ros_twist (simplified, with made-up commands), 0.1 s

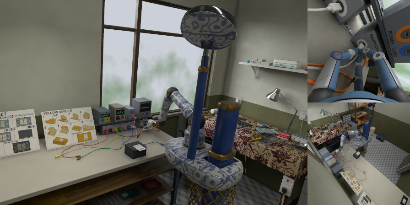R 737 -83 43, 91 1 -42, 21 -87 45, 0, tips 0 -9 146, 5 3 145, -8 5 146. Base. Camera -876 1141 818, 75 -61 -26, -61 -79 9

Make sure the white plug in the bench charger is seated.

twist: {linear: {x: 0.016, y: 0.002, z: 0.006}, angular: {x: 0.00, y: 0.00, z: 0.00}}
gripper: {position: 0.000}
thumb: {thumb_x: 0.000, thumb_y: -0.040, thumb_z: 0.026}
index: {index_x: 0.051, index_y: 0.032, index_z: 0.040}
middle: {middle_x: -0.042, middle_y: 0.026, middle_z: 0.035}
cmd_vel: {linear: {x: 0.000, y: 0.000}, angular: {z: 0.00}}
